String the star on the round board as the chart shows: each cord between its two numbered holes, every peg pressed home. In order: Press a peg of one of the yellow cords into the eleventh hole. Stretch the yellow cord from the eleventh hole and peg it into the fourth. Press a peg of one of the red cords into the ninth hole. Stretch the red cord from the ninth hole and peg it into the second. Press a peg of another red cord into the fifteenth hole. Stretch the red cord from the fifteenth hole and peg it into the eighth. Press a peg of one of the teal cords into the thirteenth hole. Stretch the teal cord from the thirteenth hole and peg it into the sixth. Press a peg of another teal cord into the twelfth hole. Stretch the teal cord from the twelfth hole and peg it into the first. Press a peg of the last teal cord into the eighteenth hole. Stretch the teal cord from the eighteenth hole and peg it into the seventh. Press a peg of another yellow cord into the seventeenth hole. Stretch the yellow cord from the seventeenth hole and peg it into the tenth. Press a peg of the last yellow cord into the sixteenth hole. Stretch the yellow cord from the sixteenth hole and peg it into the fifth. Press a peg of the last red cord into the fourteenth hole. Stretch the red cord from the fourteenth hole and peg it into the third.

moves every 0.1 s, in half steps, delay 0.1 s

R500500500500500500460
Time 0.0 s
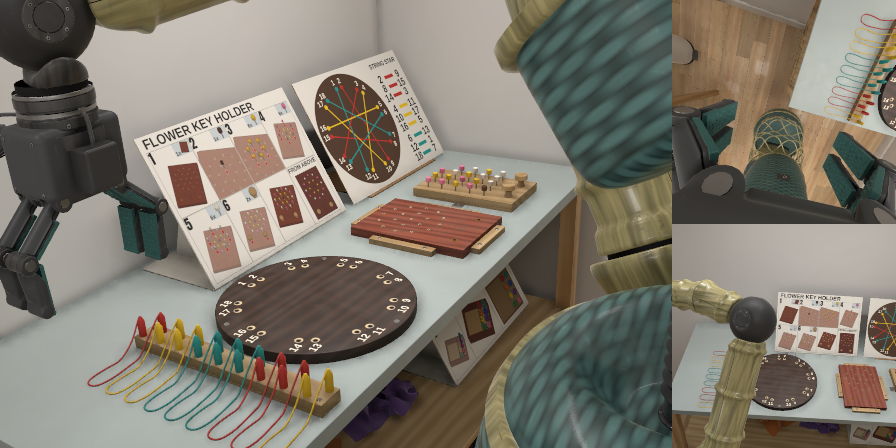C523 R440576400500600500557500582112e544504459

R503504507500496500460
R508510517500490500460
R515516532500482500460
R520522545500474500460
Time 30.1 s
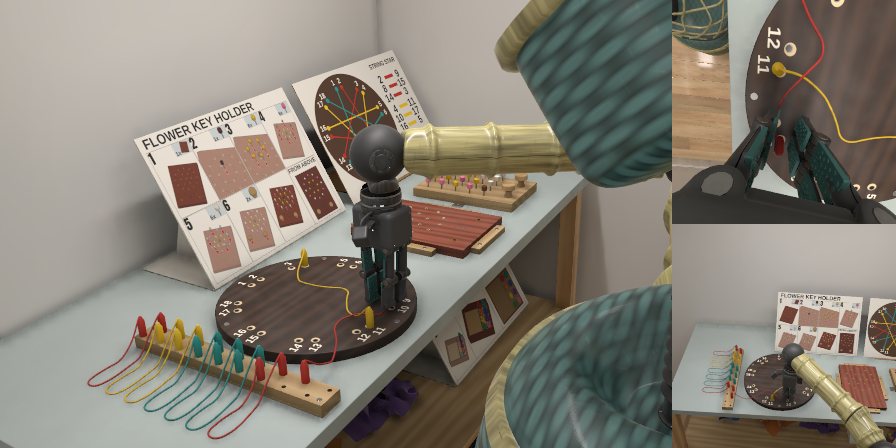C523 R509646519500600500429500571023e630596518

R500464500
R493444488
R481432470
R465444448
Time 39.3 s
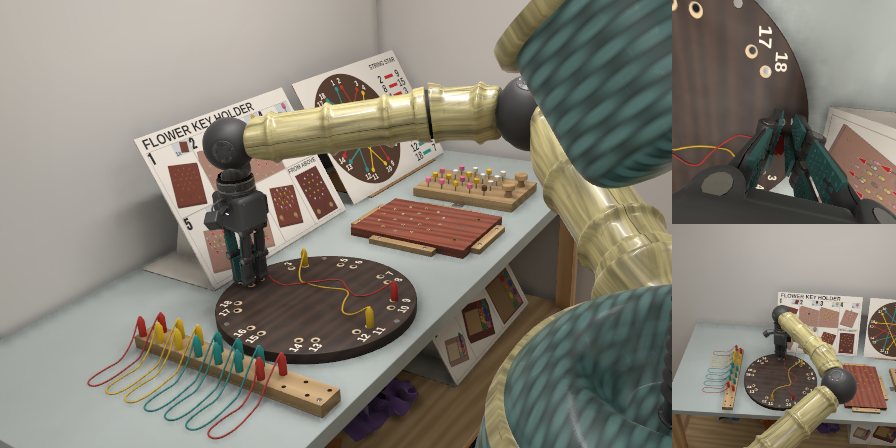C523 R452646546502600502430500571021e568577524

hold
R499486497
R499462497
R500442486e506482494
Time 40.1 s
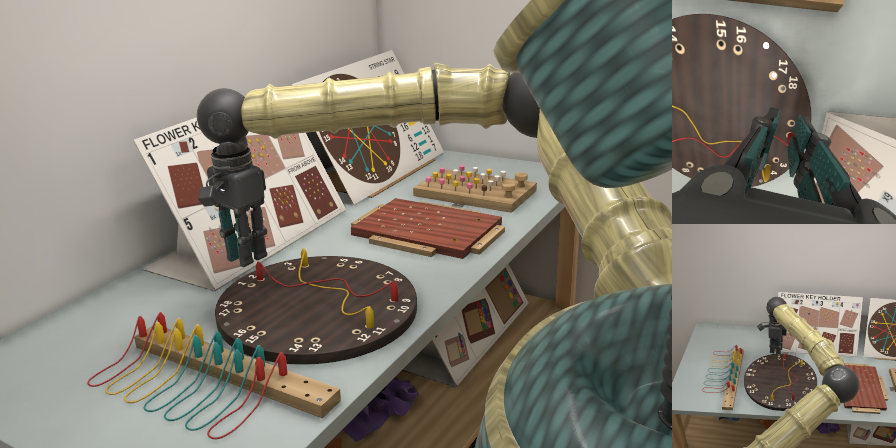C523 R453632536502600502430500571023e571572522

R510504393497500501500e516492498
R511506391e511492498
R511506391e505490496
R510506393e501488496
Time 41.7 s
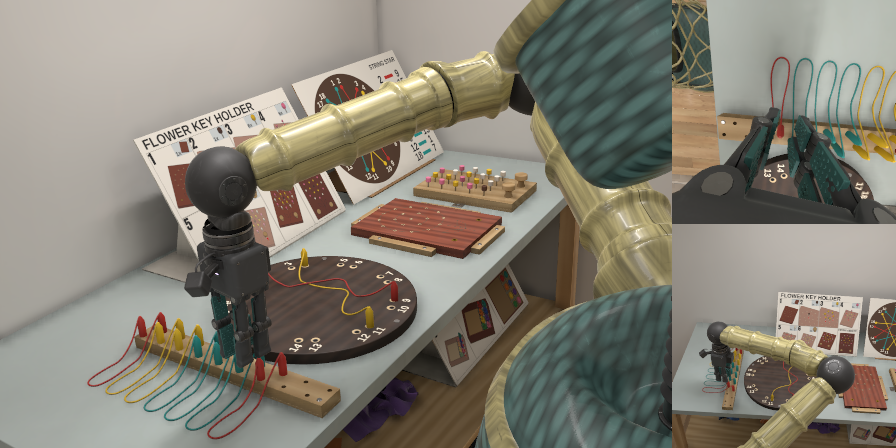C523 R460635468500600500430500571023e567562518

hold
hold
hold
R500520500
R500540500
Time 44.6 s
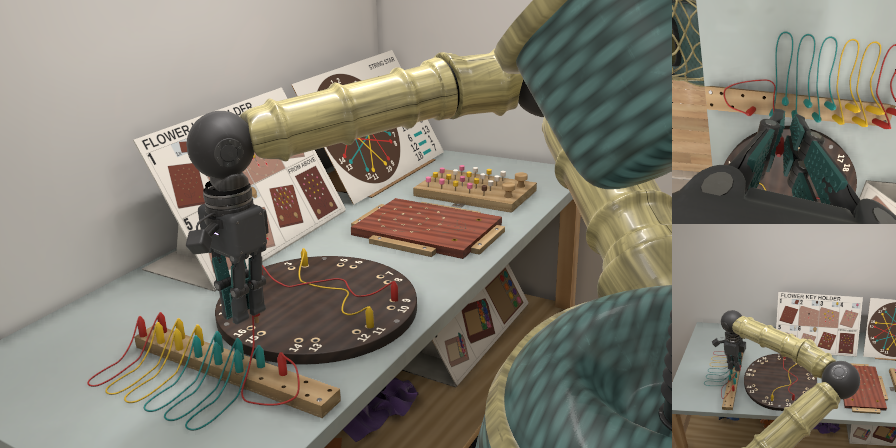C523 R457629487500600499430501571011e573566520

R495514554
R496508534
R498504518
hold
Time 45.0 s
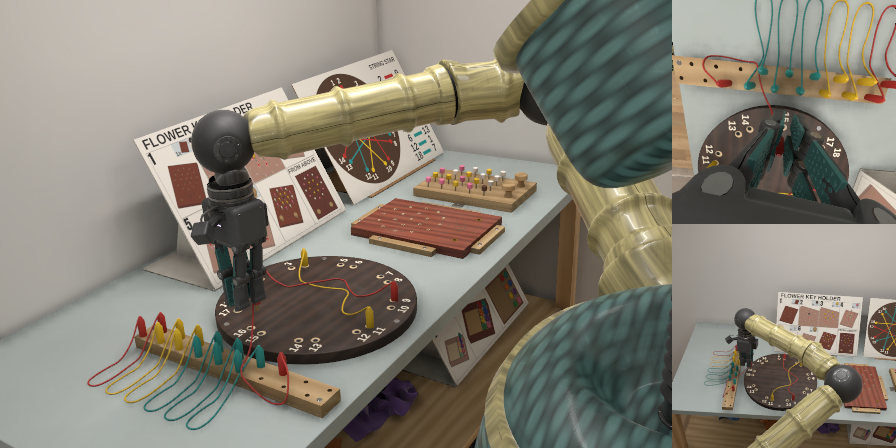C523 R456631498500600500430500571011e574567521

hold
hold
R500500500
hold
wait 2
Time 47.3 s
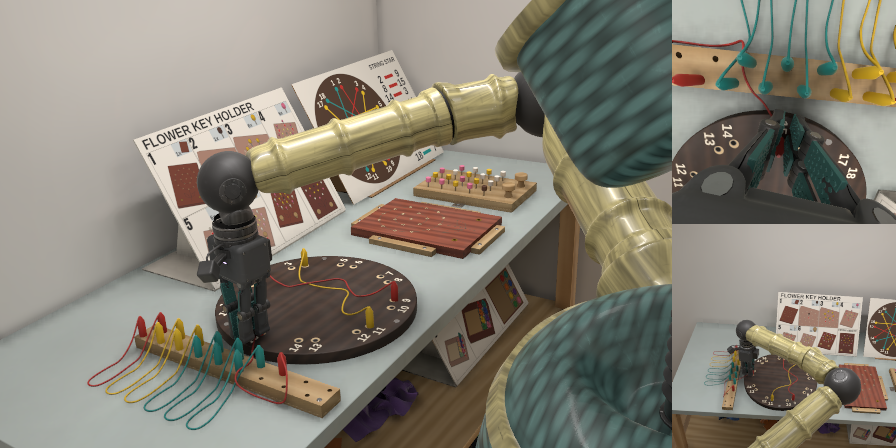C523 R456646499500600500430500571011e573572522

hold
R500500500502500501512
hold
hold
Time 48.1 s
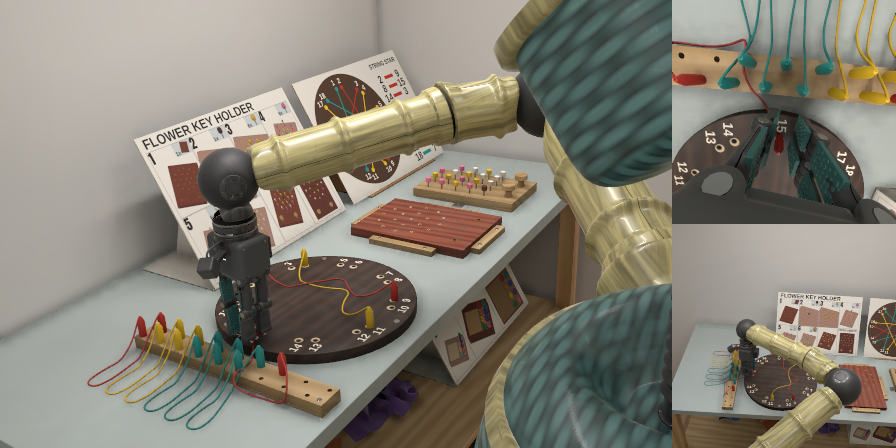C523 R456643499500600500430500571023e574571522

R512432465
R523448438e513478492
R530480416e511488495
R533506409e505492496
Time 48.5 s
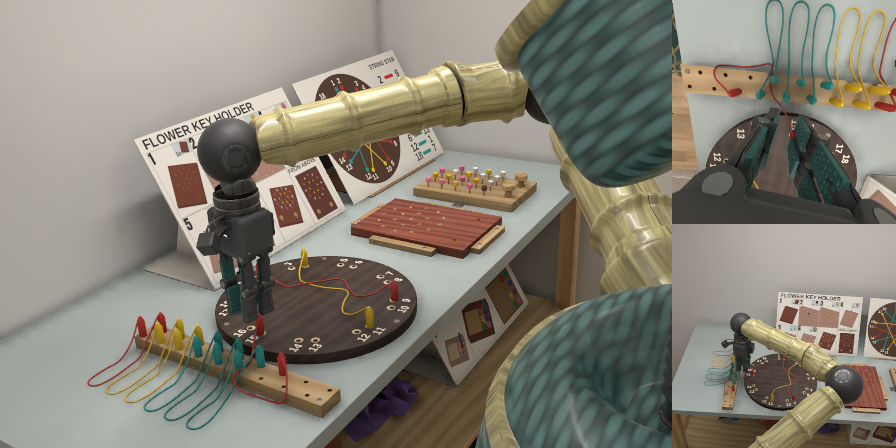C523 R461633487500600501430499571023e576567520

R529512411e499492497
R526512426
R518510449
R509506472
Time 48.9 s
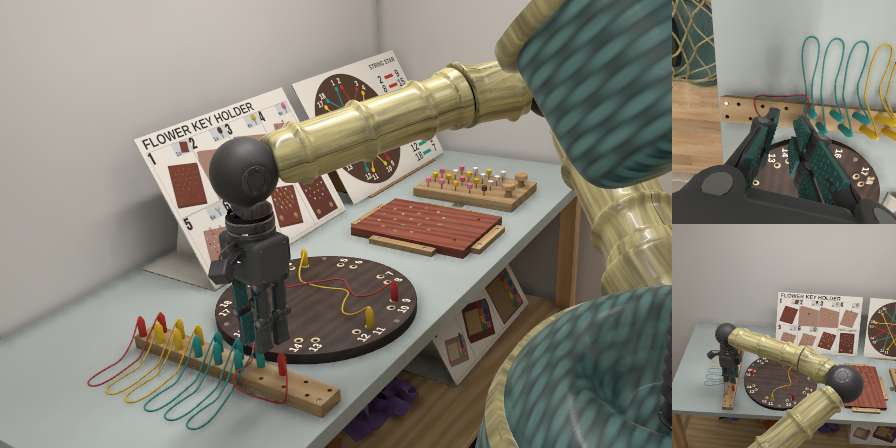C523 R466635472500600501430499571023e576565520

R503502488
R502502494
hold
hold
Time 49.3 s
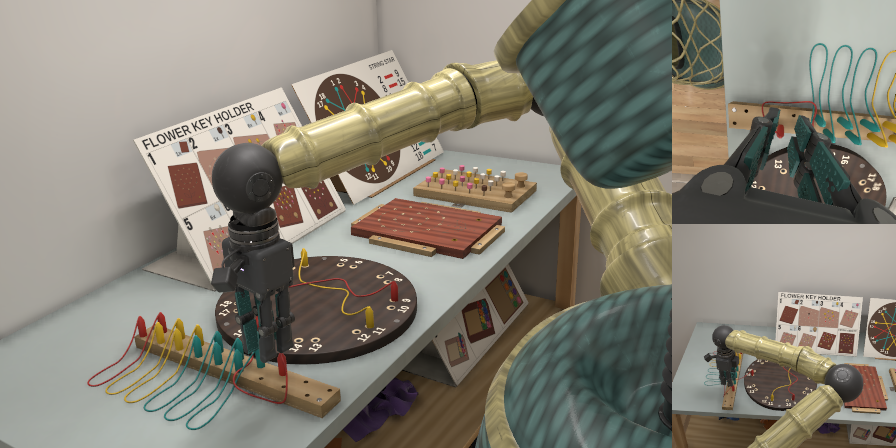C523 R467635470500600501430500571023e576564520

hold
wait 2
R500520500
R500540500
R500542500
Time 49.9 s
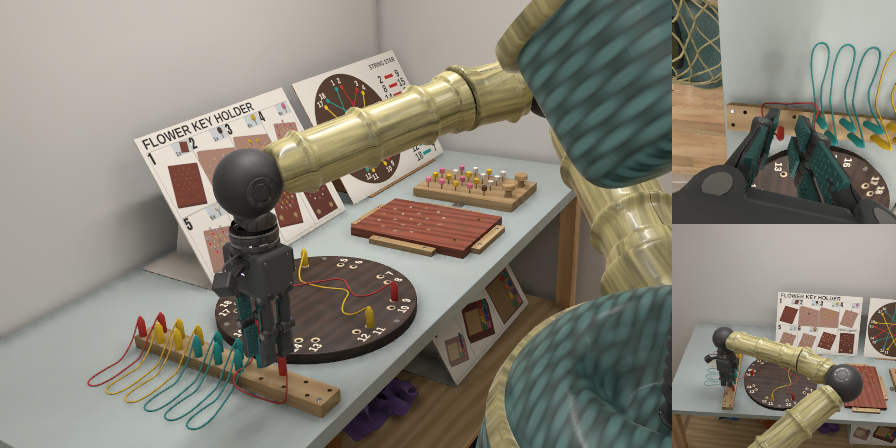C523 R467640470500600500430500571023e575566520

R500532500
R501520498e498516506
R499512497e498514506
Re501504503
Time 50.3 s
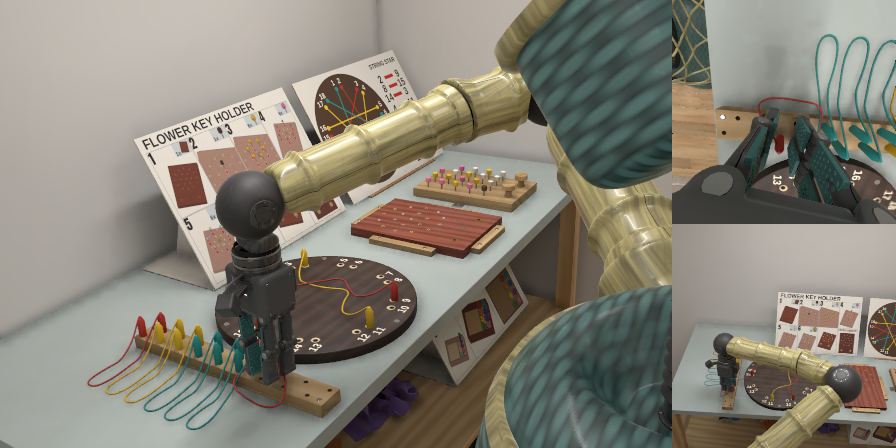C523 R467645470500600500430500571023e574568521

hold
hold
R500500500500500500477
hold
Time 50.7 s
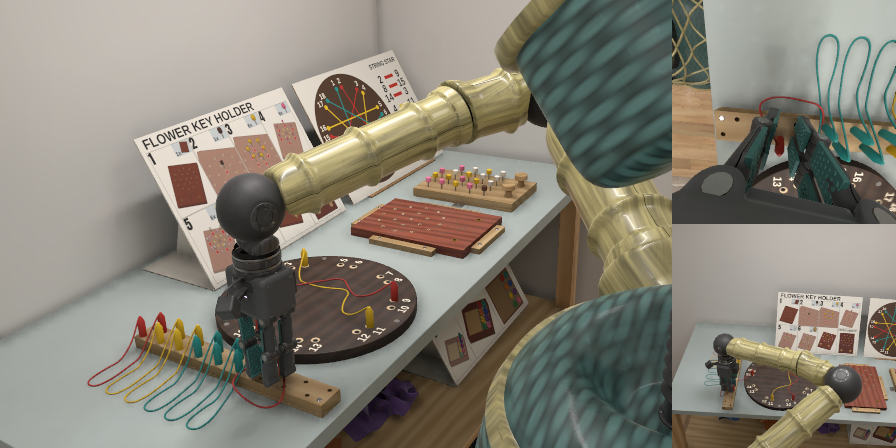C523 R467645470500600500430500571023e574568521

hold
hold
hold
hold
R500482500
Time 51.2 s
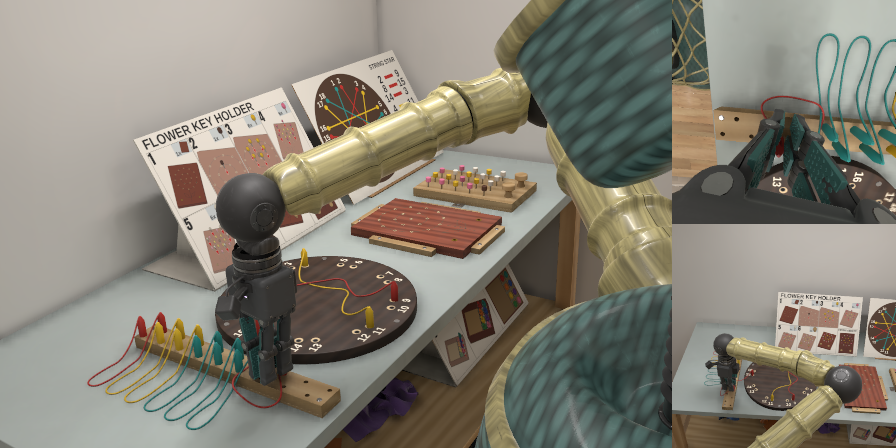C523 R467645470500600500430500571011e574568521

R500462500
R499436497
R499418497e514472490
R502402501e515472488
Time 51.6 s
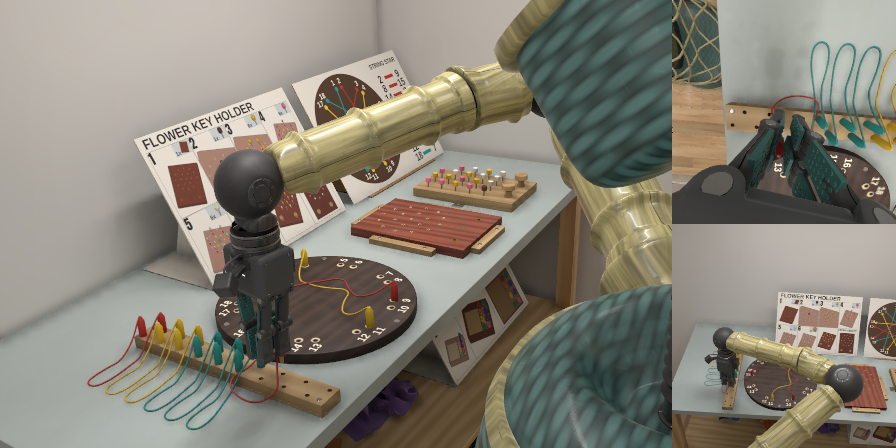C523 R467635470500600500430499571011e576565520

R503396507e516470487
R510396517498500499500e525472488
R519402530e533480491
R530412549e545490494
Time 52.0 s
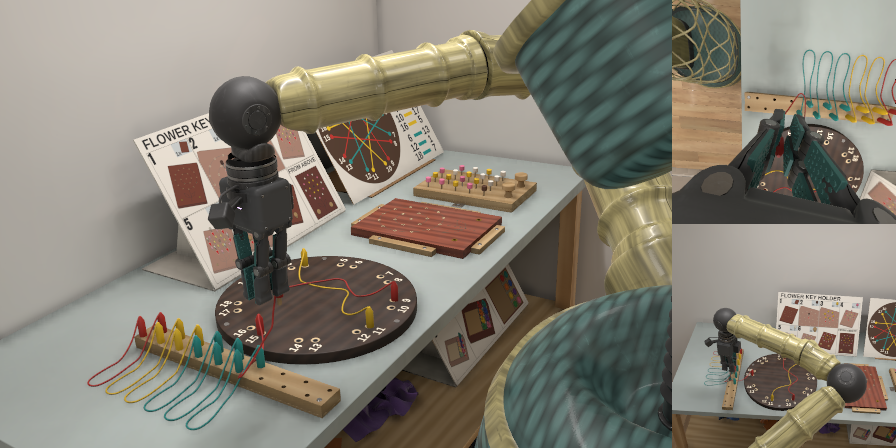C523 R469613472500600500430500571011e580559517

R540428566e554502498
R549446577e560518504
R554462585
R555478590
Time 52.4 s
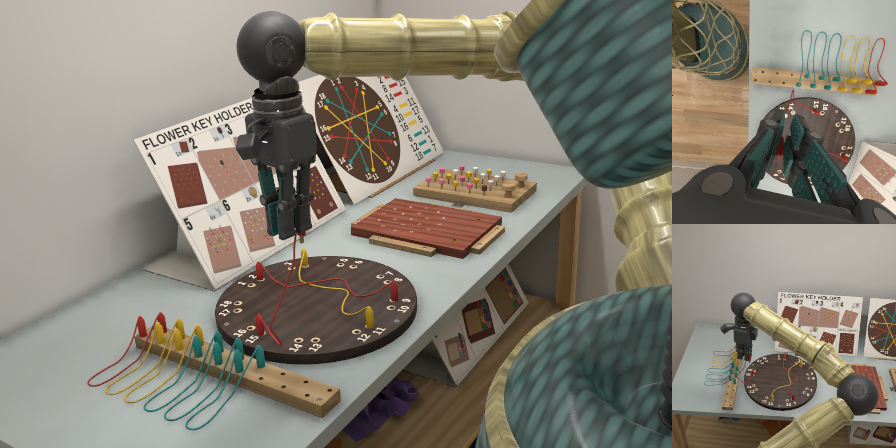C523 R478598487499600499430500571011e592559517

R555488590
R557500591e556542506
R555508593e553548507
R557520591e552548506
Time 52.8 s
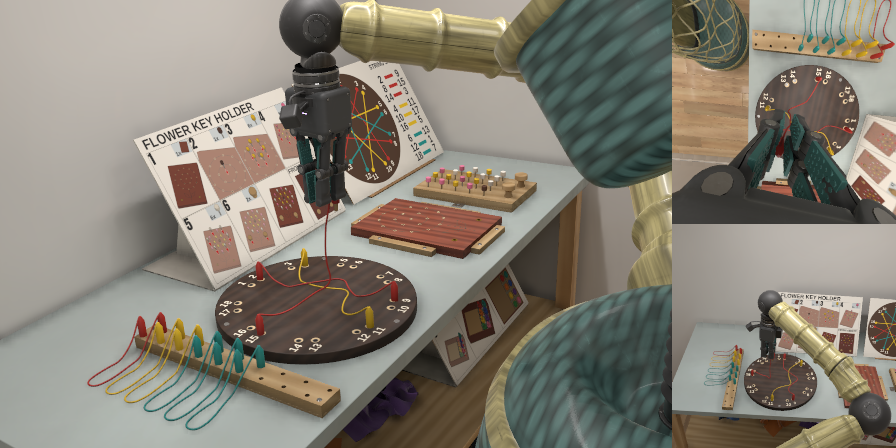C523 R490596507499600499430500571011e605567518

R554532587e548548504
R547552580
R538570572
R532584560
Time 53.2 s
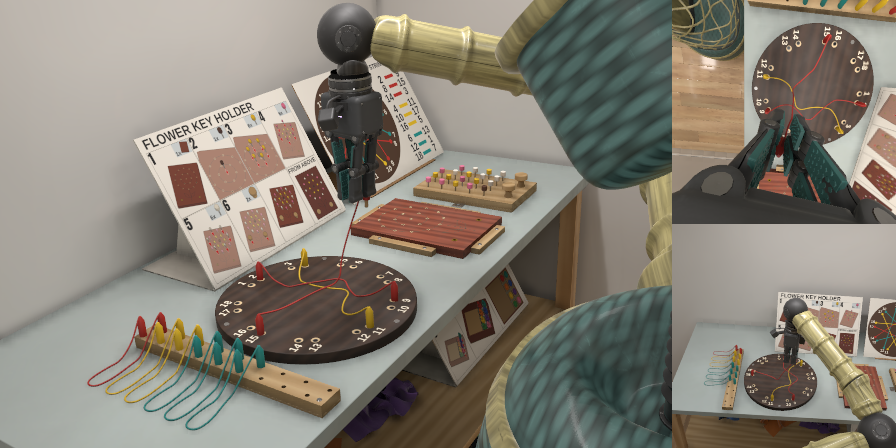C523 R502606528500600500430500571011e618580519

R531592547
R525592531
R518586520
R509562508
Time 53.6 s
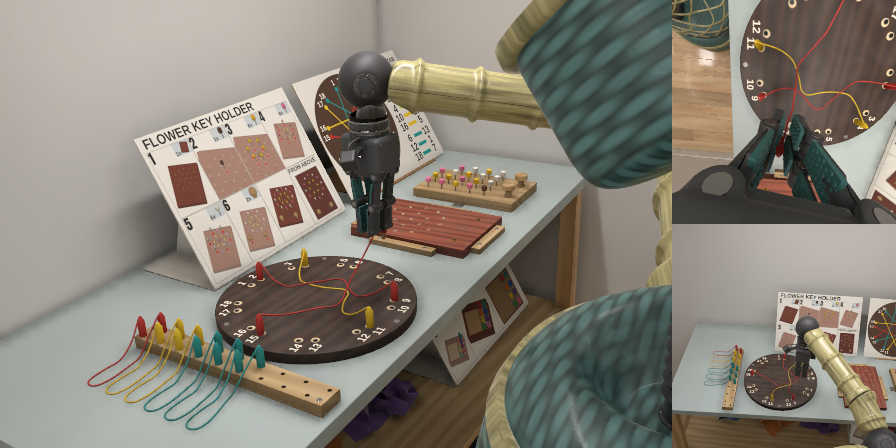C523 R507624535500600500430500571011e624588519

R503538502
R499518497
R499508497
hold
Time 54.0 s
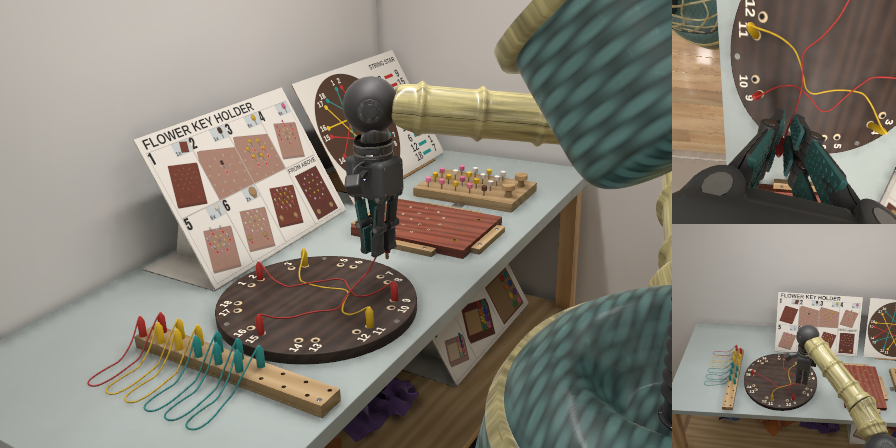C523 R508631536500600500430500571011e626591519

R500500500
hold
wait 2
R498514496502500497500
R496530495503500495500e492506504
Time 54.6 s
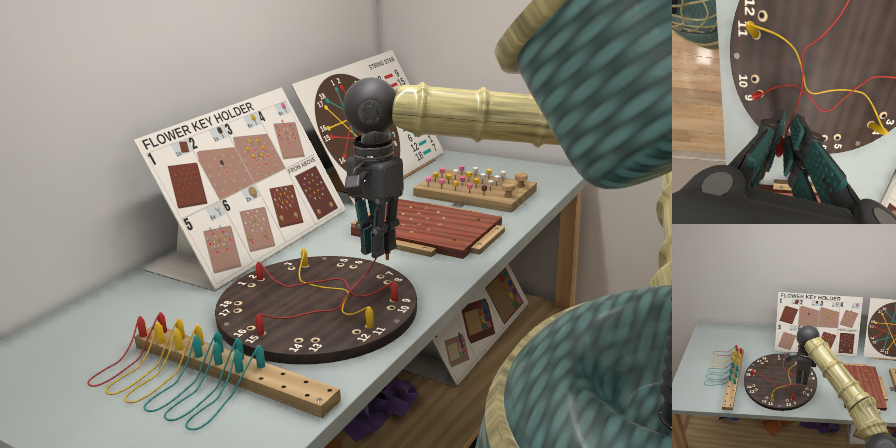C523 R508632536500600500430500571011e626591519

R497538498e498512503
R500536500e502512501
R501530498e504510501
R499522497e502508501
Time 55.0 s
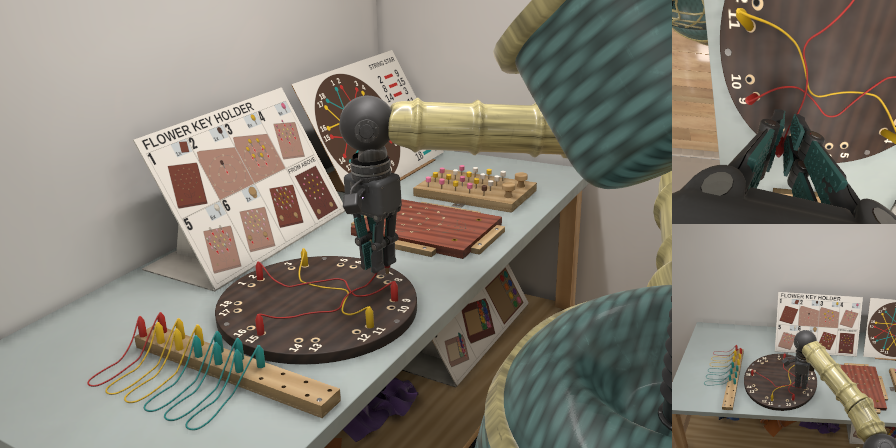C523 R507639536502600502430500571011e625593520

R499520497
R501520498
R500520500
R500522500
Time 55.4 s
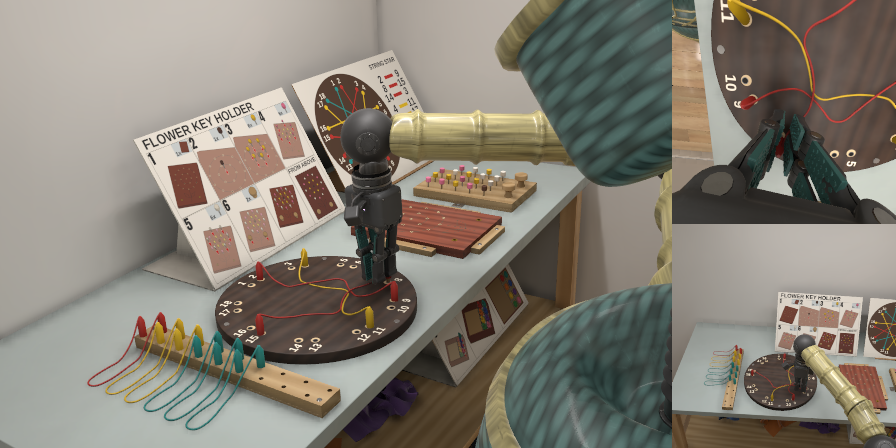C523 R508644535502600502430500571011e626595520

R500520500
R500520500
hold
hold
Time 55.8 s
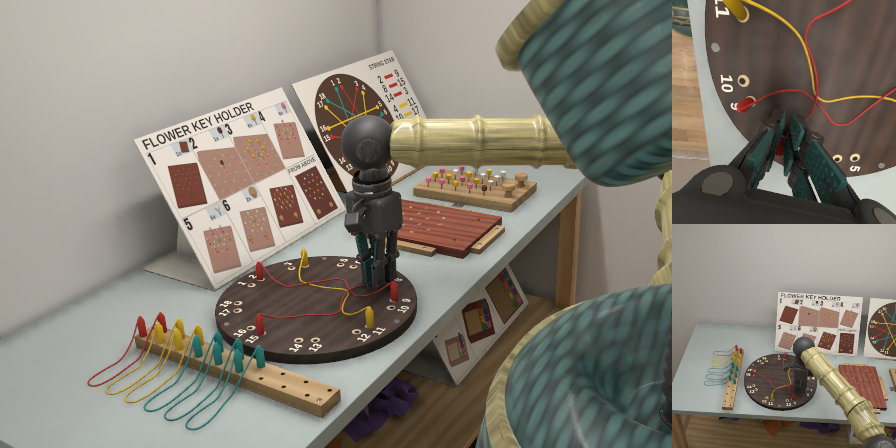C523 R508646535502600502430500571011e626595520

R499506502
R499500502
hold
hold
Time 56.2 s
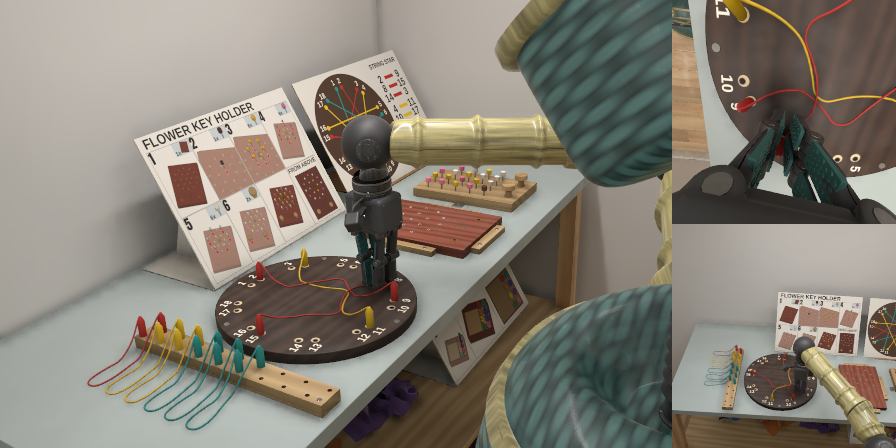C523 R508646535502600501430500571011e626595520

R500500500500498500512
hold
hold
R498498499
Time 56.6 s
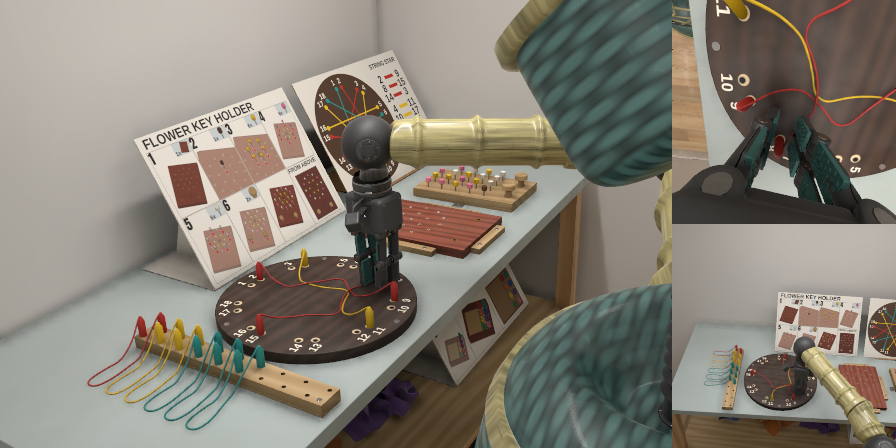C523 R508646536502600501429501571023e626595520

R498484499
R498464499
R492444490
R480432477
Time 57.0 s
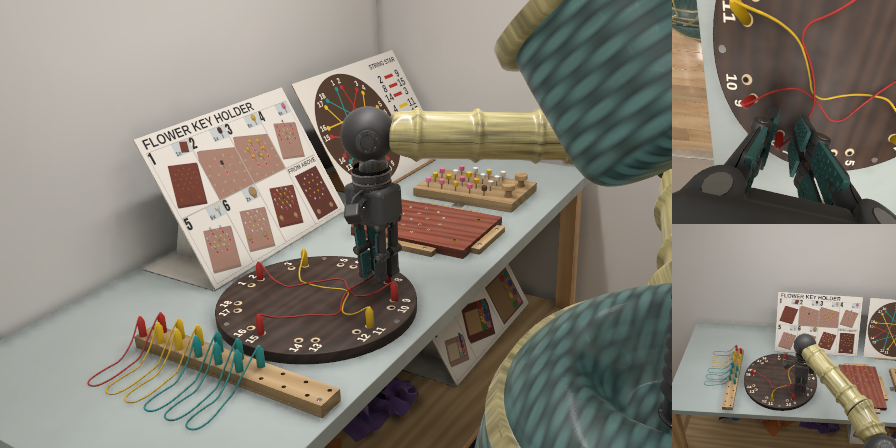C523 R507639535502600501429500571023e625593520

R463442458
R445468439500500500500e453468509
R433492428
R430502426
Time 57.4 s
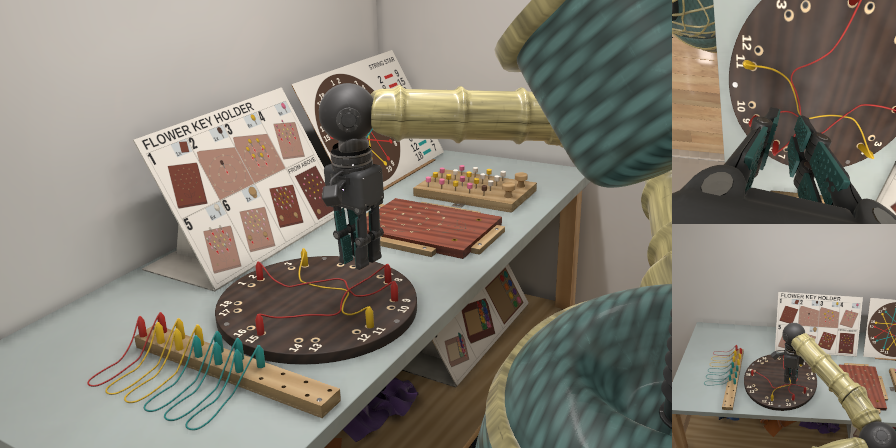C523 R498631525502600502429500571023e618587521

R430504421499500502500
R432506422
R431506424e429470505
R431506424e425476505
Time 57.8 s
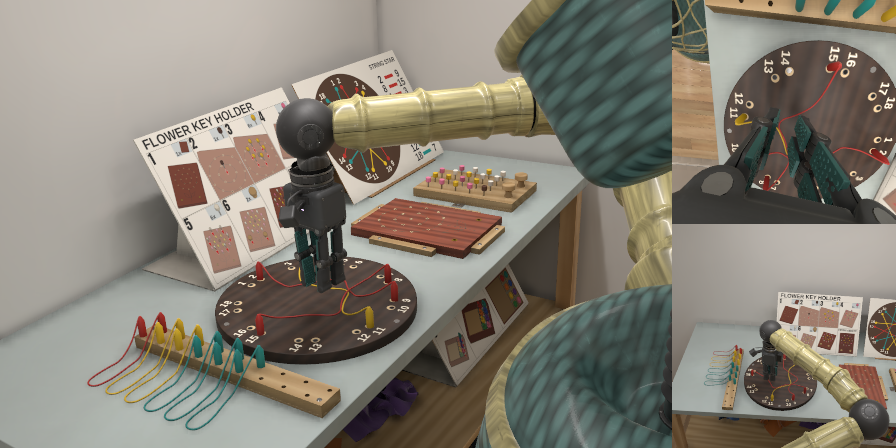C523 R481632506502600501429500571023e599576522

R431506424499500502500
R431506424498500503500
R430506421
R431506424e416474492
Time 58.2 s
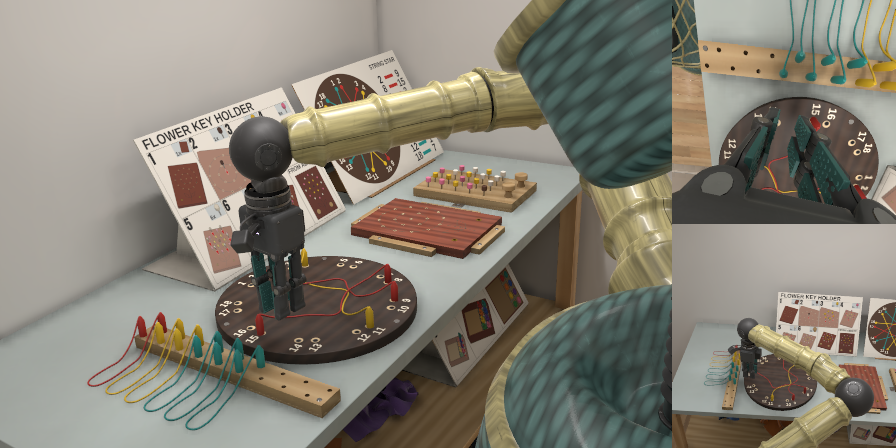C523 R468634492501600501429500571023e586571522

R433506428e419480491
R440506435e426482488
R454504447e440486489
R467502463499500502500
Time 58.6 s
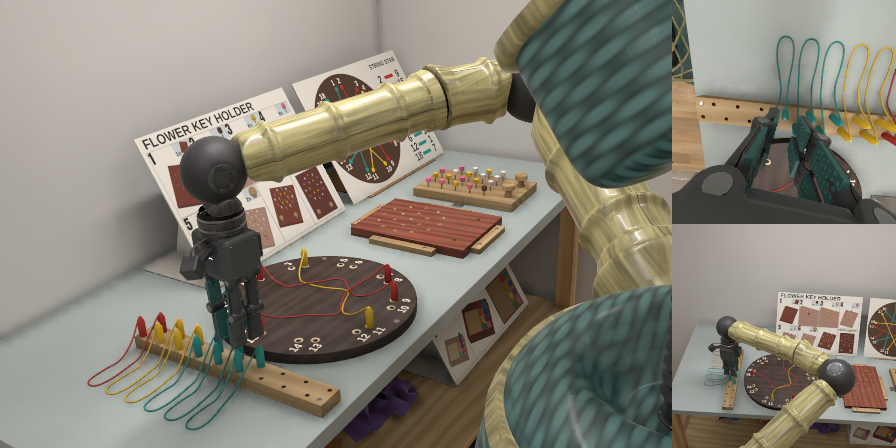C523 R455635477501600500429500571023e568565520

R480500479
R491500492
R498500496
hold
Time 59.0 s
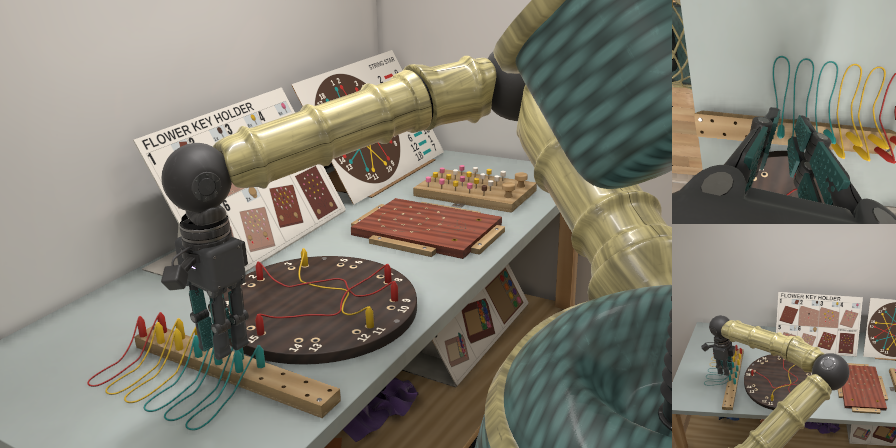C523 R451635473500600500429500571023e562564518

hold
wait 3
R500520500
R499540502
R499544502
